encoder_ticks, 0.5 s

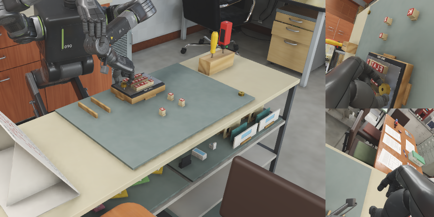R joints 140 23 -87 72 88 -92 49, 608 -104 323, 0 0 -100, 100 1 0, 21, tips 15 22 124, 15 72 126, 6 43 74, -10 40 66, -22 39 60. L joints 130 -2 -114 75 108 -114 129, 505 46 79, -32 12 -94, -34 -94 0, 10, tips 15 -29 124, 15 -63 125, 7 -45 62, -10 -42 56, -22 -42 51. Torso joints 125. Base. Camera 1717 -582 793, -71 48 -52, 54 84 4
3644,2311,1056,2871,3048,1007,2604,21,15,22,124,15,72,126,6,43,74,-10,40,66,-22,39,60,3524,2029,751,2897,3276,747,3512,10,15,-29,124,15,-63,125,7,-45,62,-10,-42,56,-22,-42,51,125,0,0,2048

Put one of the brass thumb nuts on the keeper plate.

3643,2311,1057,2871,3048,1007,2604,22,15,21,124,15,72,126,6,44,74,-10,40,66,-21,39,60,3524,2033,750,2901,3274,748,3511,0,16,-44,120,18,-49,120,6,-45,63,-11,-42,56,-21,-41,52,125,0,0,2048
